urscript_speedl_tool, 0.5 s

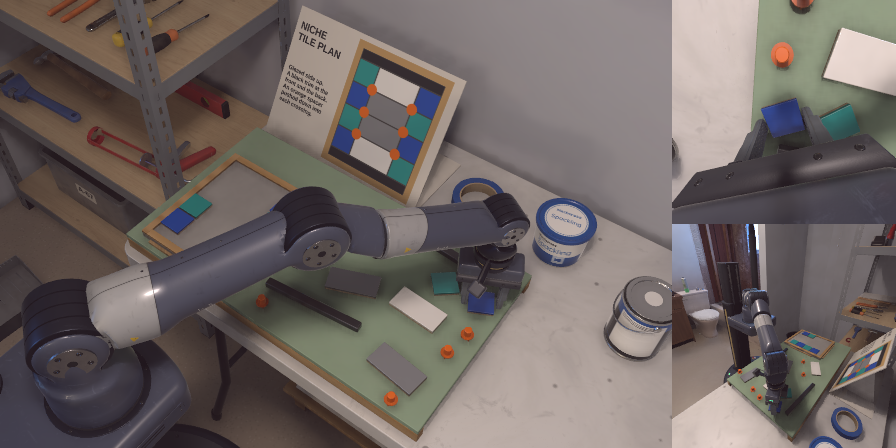R 268 1122 777, 0 100 0, -98 0 18, 52. Base. Camera 1917, 0 76 65, 100 0 0

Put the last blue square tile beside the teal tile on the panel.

speedl(in_tool([0.000, 0.004, -0.040, 0.00, 0.00, 0.00]), a=5)
rq_move(167)
set_base([0.000, 0.000, 0.000])
